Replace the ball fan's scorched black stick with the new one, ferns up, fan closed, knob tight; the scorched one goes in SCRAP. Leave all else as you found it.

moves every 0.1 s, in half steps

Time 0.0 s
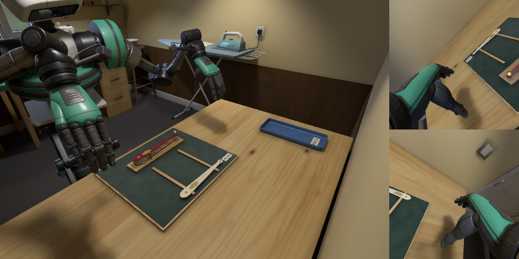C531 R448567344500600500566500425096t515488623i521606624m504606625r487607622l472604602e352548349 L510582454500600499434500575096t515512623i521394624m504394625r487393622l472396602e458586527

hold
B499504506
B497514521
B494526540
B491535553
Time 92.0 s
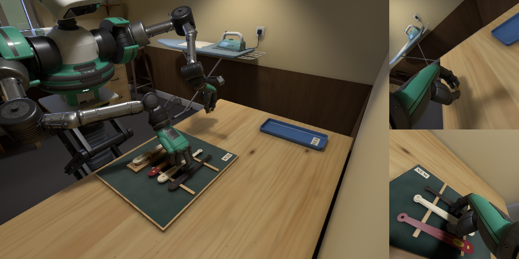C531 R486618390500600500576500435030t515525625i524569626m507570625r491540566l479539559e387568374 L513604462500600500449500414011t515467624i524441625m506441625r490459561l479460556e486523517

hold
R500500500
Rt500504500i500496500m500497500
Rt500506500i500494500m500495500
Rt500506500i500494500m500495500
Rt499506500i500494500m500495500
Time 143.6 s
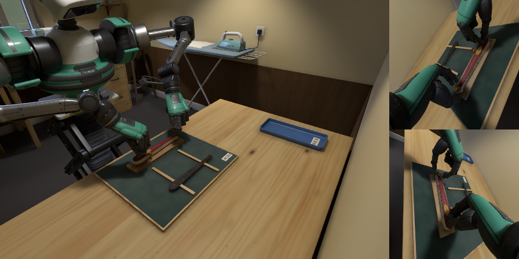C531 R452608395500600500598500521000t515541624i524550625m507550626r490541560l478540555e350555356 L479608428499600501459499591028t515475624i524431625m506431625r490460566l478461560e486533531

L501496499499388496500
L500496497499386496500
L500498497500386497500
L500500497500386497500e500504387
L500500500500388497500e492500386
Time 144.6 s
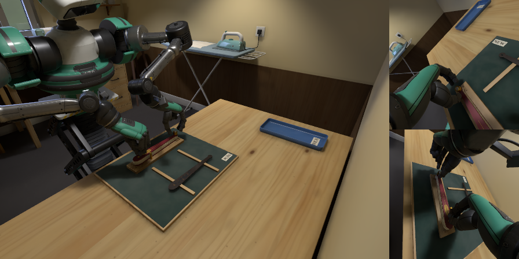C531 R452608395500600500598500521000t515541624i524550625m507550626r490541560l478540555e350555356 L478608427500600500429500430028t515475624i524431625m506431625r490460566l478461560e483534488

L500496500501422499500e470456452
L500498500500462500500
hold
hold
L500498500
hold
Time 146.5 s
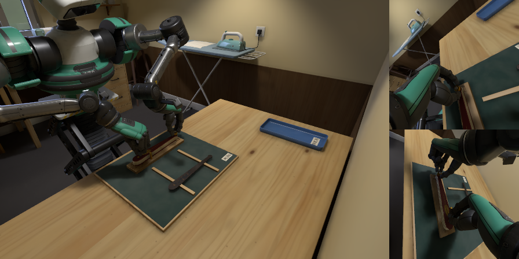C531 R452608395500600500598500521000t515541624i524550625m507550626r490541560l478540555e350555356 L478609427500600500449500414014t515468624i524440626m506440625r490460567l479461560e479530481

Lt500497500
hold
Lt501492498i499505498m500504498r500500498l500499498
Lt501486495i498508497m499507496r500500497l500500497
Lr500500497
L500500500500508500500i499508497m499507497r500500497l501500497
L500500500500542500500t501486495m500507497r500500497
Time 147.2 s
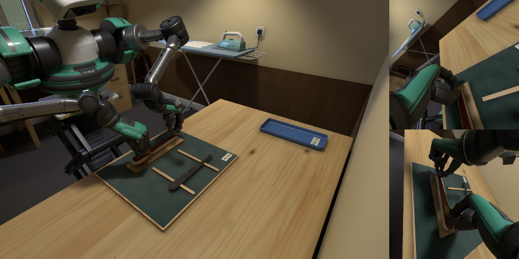C531 R452608395500600500598500521000t515541624i524550625m507550626r490541560l478540555e350555356 L478610427500600500448500415009t515466623i524442625m506442624r490460563l479461557e479530481

L500498503500582500500i498509497r500500497l501499498
L498498504501606501500r500500497l500500498e512460546
L498498504501612501500
L499498501501612501500r500499497l500500498
L499500501501612501500e517470582
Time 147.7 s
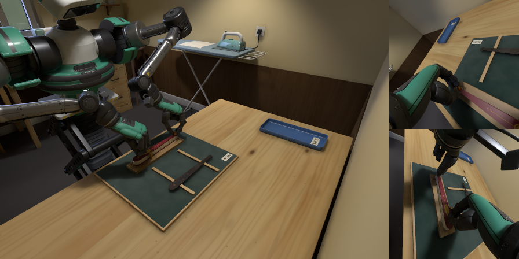C531 R452608395500600500598500521000t515541624i524550625m507550626r490541560l478540555e350555356 L478609427500600500402500482008t515466623i523442625m506442624r490460559l479461553e482522493

L500500503500612503500
L499500501500612503500m500507498r499499499l500499499e524512616
L499500501500612503500e525542626
L499500501500610503500e515558624
L500500503500606503500t501487496i499508497m500507497r500499499l500499499
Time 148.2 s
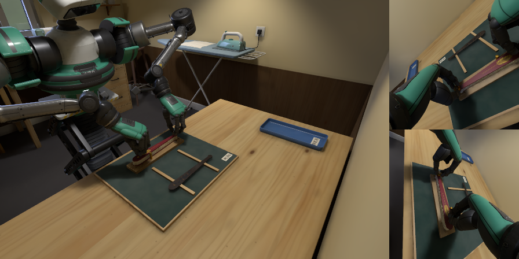C531 R452608395500600500598500521000t515541624i524550625m507550626r490541560l478540555e350555356 L479609427500600501429499570008t515466623i523442625m506442625r490459557l478459552e486526519

L500502503500600503500t500488496i499507497m500506497
L500500503500588503500t500489497i499507498r500498499l500499499
Re500500500 L501500501500574503500i499506498m500505498e494482514
L501500501500566503500
L503500500500564503500e503522506
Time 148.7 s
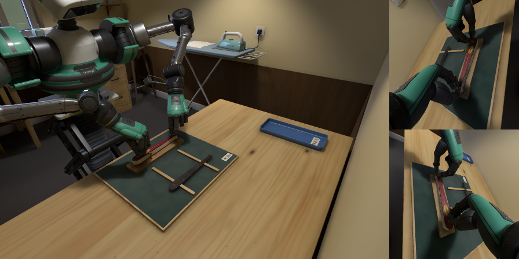C531 R452608395500600500598500521000t515541624i524550625m507550626r490541560l478540555e350555356 L479609428500600501494499600009t515466624i524443625m506442625r490457556l478458551e485525529

L503500500500566503500t500490497i498505499
L501502501500570500500m500504499
L501500501500576500500t500492498
L500500500500590503500i499505498m500503499
L501500501500604503500t500494498i500504498
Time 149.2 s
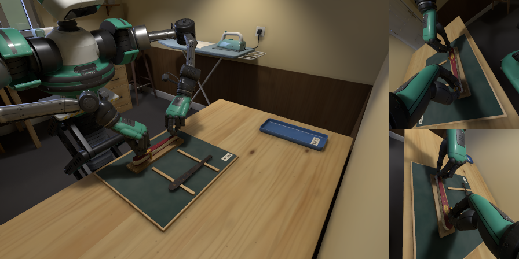C531 R452608395500600500598500521000t515541624i524550625m507550626r490541560l478540555e350556356 L479609427501600500546499589009t515466624i523442626m507442625r490457556l478458551e487537526

L501500499500612503500t500495498i500503499m500502499l501500501e507530415
L503500497500614500500r500501501
L501498499500614500500t500494498i499504499m500503499e495512394
L500500500501614501500t500491497i499505498m499505498
L501498499501614501500t500489497i499506498r500499500e480500397
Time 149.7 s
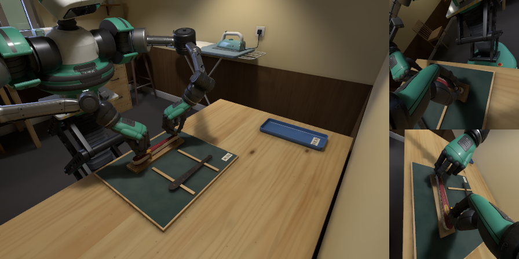C531 R452608395500600500598500521000t515541624i524550625m507550626r490541560l478540555e350555356 L479609427500600500600500505010t515467624i524442625m506442625r490458557l478458552e487543503

L501500499501612499500r500499499
L501498499501612499500t500488497m500505498l500500499
L500500500501612499500t500489497i498506498e473492428
L500498500501614499500t500490497
L501498499501606499500t500493498i499504499m500503499
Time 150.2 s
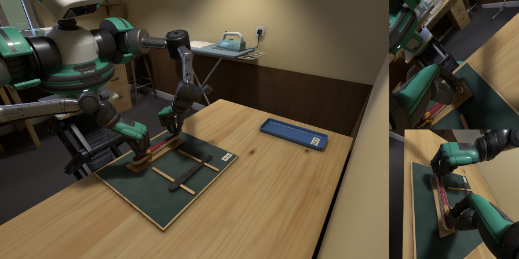C531 R452608395500600500598500521000t515541624i524550625m507550626r490541560l478540555e350555356 L479610427499600499561500421009t515466624i524442625m506442625r490457556l478458551e481542484

L501498499501570499500t500498499i500502499m500501499e487486477
L501498501501530499500t500501500i501500500m500499500
L501500501500506497500t500501500i500499500m500499500
Lt500501500i500498500m500498500
Lt500502500i500497500m500497500
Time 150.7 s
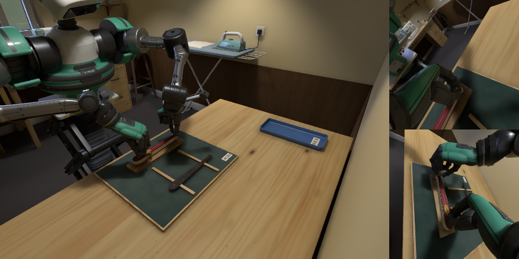C531 R452608395500600500598500521000t515541624i524550625m507550626r490541560l478540555e350555356 L479610427500600500533500406012t516468624i525440626m506440625r490457556l478458551e480540481

Lt500505500i500494500m500494500r500501502l500500501
L500498500t500504500l500501503
Li499496500r500502506l501503504
Lr500501504l501502505
Lt500502500i499498500m500498500l500501502
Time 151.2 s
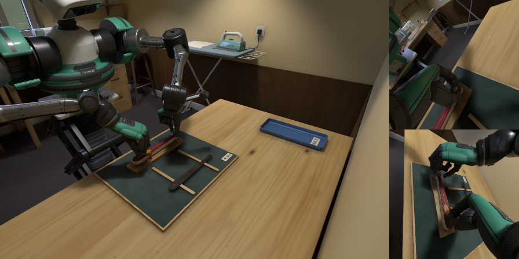C531 R452608395500600500598500521000t515541624i524550625m507550626r490541560l478540555e350555356 L479609427500600500533500406023t515472624i524434626m506435625r490459560l478460554e480540481

L500494500t500503500i500497500m500497500r500500502l500500502
L500490500r500500502l500500502
L500490500
Lr500500502l501500502
Lr500500502
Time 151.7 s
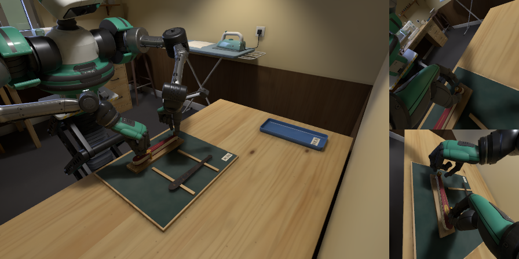C531 R452608395500600500598500521000t515541624i524550625m507550626r490541560l478540555e350555356 L479608427500600500533500406028t515475624i524431626m506432625r490459564l479461558e480539481

Ll501500502
Lr500501501l500500501
L499500501500478500500r500501501
L499500501499436499500
L500500503499402499500e518512538
L501500501499390499500
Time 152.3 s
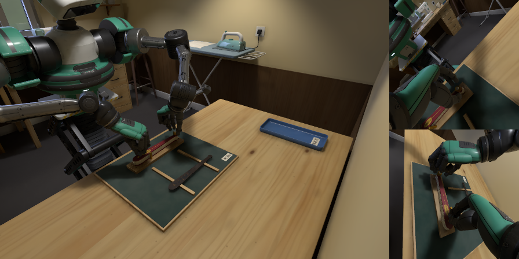C531 R452608395500600500598500521000t515541624i524550625m507550626r490541560l478540555e350555356 L479608427501600500565500424028t515475624i524431626m506432625r490460566l479461560e482541484

L501498501497388500500e528506569
L500500503497386500500
L500498503499386501500e526498595
L498498504499388501500
L497498503497388500500e513486607
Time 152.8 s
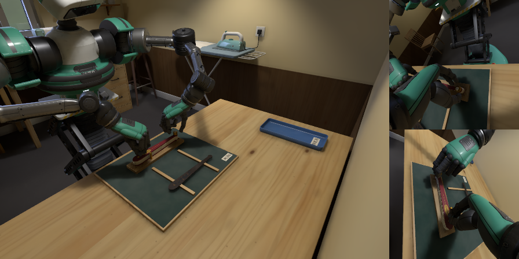C531 R452608395500600500598500521000t515541624i524550625m507550626r490541560l478540555e350555356 L479608427500600501600500510028t515475624i524431626m506432625r490460566l479461560e488542504

L497498503499386499500
L499498501499386499500e498476602
L500500503499386499500
L499498501497396500500e489464572
L499498501497410500500e488450546
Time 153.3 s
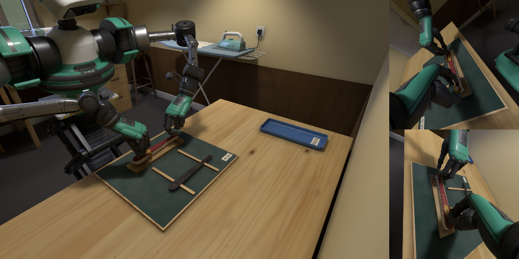C531 R452608395500600500598500521000t515541624i524550625m507550626r490541560l478540555e350555356 L480608427500600501550499587028t515475624i524431626m506432625r490460566l479461560e487536527

L499498501499424499500
L499496501499430499500
Re500502500 L496500501500432500500e494480508
Re500502500 L497500500500432500500e499512511
L499500499499430499500e504538507
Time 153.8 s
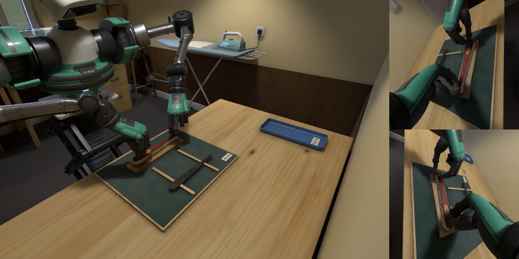C531 R452608395500600500598500521000t515541624i524550625m507550626r490541560l478540555e350555356 L479607428500600501497499600028t515475624i524431626m506432625r490460566l479461560e485529531

L501498499500416497500e509558498
L501496499499400496500
L501500499497388497500
L502496496497386497500
L500500497500386497500e507508391
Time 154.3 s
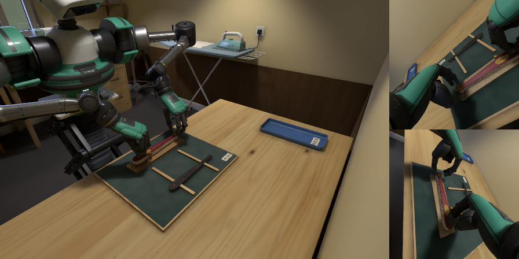C531 R452608395500600500598500521000t515541624i524550625m507550626r490541560l478540555e350555356 L479608428499600499420500560028t515475624i524431626m506432625r490460566l479461560e488538522

L499500499501388499500e500500387
L499500499500388497500e492500386
L499498499501386499500e484508393
L497500500503386497500e477490397
L500500500503388500500e467460401
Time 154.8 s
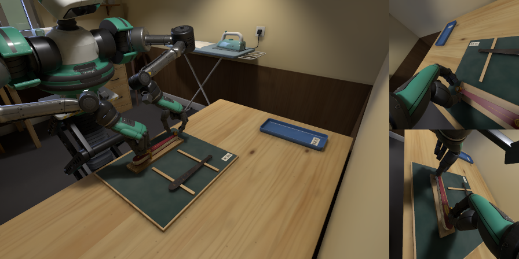C531 R452608395500600500598500521000t515541624i524550625m507550626r490541560l478540555e350555356 L478608427500600499405499469028t515475624i524431626m506432625r490460566l479461560e486538496

L500500500501388499500e462440413
L500498500501390499500e459442424
L500498500501424499500e470462452
L501496499
hold
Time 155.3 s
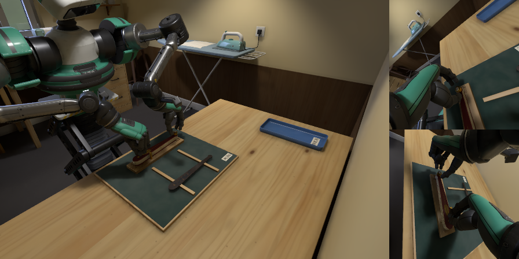C531 R452608395500600500598500521000t515541624i524550625m507550626r490541560l478540555e350555356 L478608427501600500449500414028t515475624i524431626m506432625r490460566l479461560e478528481

hold
hold
L499506499t500499500i500502500m500501500
L500510497t500495499i500504499m500503499r500500499l500500499
L499510499t500496500i500505500m500505500r500500501l501500500
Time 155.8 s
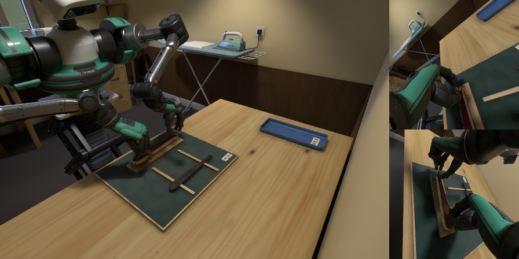C531 R452608395500600500598500521000t515541624i524550625m507550626r490541560l478540555e350555356 L478609427500600500449500414026t515474624i524433625m506433625r490460566l479461559e478529481

Lt500492500i500505500m500505500
Lt500498501m500504501r500500501l500500501
L500498500t500498500i500505500m500505500
Lt500497500
Lt500496499i499502499m500502499r500500499l500500499
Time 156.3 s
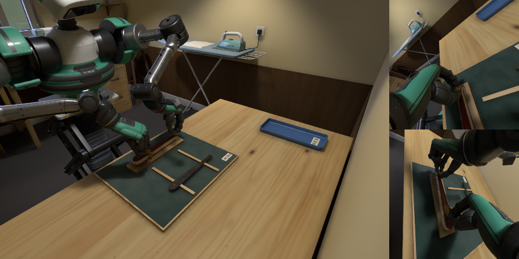C531 R452608395500600500598500521000t515541624i524550625m507550626r490541560l478540555e350555356 L478610427500600500449500414013t515468624i524440626m506440625r490460566l479461560e478529481

Lt500490497i499504498m500504498r500500497l500500498
Lt501485495i499507498m500507497l501500497
Lt501485495i499508498m500507497r500500497
L500500500500506500500m500507497r500500497l501499497
L499500501500544500500m500508497r500500497
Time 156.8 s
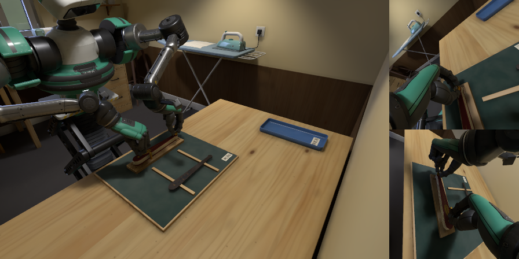C531 R452608395500600500598500521000t515541624i524550625m507550626r490541560l478540555e350555356 L478610427500600500449500414009t515465623i524441625m506441625r490460563l479461557e478529481

L500498503500586503500r500500497l500500498e508466533
L498498504500612503500r500500497l500500498
L500498503501618501500
L497500503501618501500m499507497r500499497l500499498e519466577
L500500503501618501500t501487496m499506497l500499498
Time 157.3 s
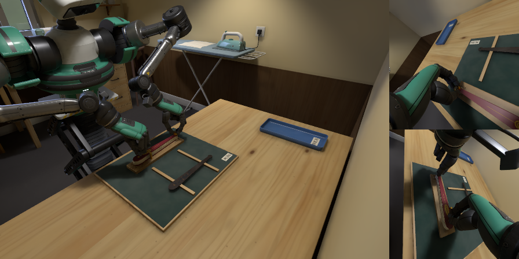C531 R452608395500600500598500521000t515541624i524550625m507550626r490541560l478540555e350555356 L478610427500600500401500486009t516465624i524441625m506442625r491460558l479460553e482521493

L497500503500618503500t501488496i499506498e527504613
L499500501500618503500r499499499l500499499e530534632
L499500501500618503500l500499499e521554637
L501500501499616501500t500488496r499499499
L501500501499604501500
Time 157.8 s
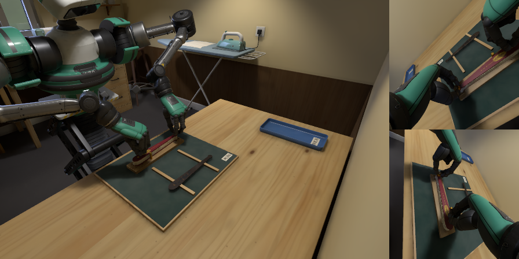C531 R452608396500600500598500521000t515541624i524550625m507550626r490541560l478540555e350555356 L479609428500600501436499577008t516465624i524441625m505442625r490458556l478458551e486527522

L500500500500592503500
L500500500501582504500e491476519
L501500501500574503500
L501500501499566501500e500504506
Re499498501 L500498500499562501500e508544512
